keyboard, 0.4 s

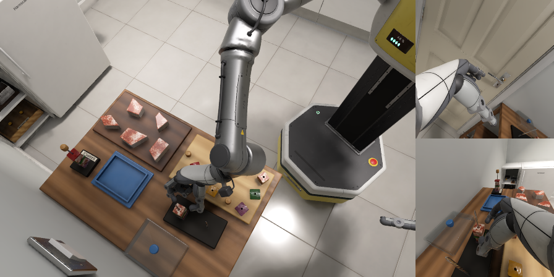R -104 756 147, -30 78 -56, -89 -1 46, 23, tips 15 23 123, 17 78 124, 7 47 80, -11 43 71. L 338 594 19, -93 37 -7, -8 -2 100, 104, tips 9 10 133, 25 -112 135, 7 -113 135, -11 -113 131. Camera 834, -4 91 41, 100 5 0

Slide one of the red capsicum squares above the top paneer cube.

R> d52 r4 w65 i3 q10 l1 L> w1
